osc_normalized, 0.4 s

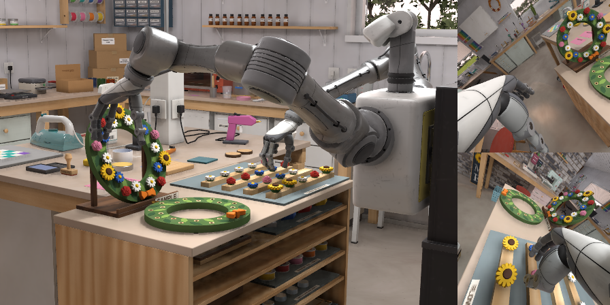R 543 -272 953, 1 1 -100, 47 88 1, 38, tips 14 24 134, 26 78 135, 6 78 135, -11 44 71. L 523 497 1152, 0 0 -100, -100 0 0, 104, tips 9 10 133, 25 -112 135, 6 -113 135, -11 -113 131. Base. Camera -546 1704 1421, 53 -82 -19, -84 -54 1

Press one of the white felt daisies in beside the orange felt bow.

[-0.200, -0.471, -0.041, -0.002, -0.001, 0.363, 0.27, 0.000, 0.000, 0.000, 0.000, 0.000, 0.000, 0.000, 0.000, 0.000, 0.000, 0.000, 0.000, -0.001, -0.003, 0.002, 0.000, 0.000, 0.000, -1.00, 0.000, 0.000, 0.000, 0.000, 0.000, 0.000, 0.000, 0.000, 0.000, 0.000, 0.000, 0.000, 0.000, 0.000, 0.000]
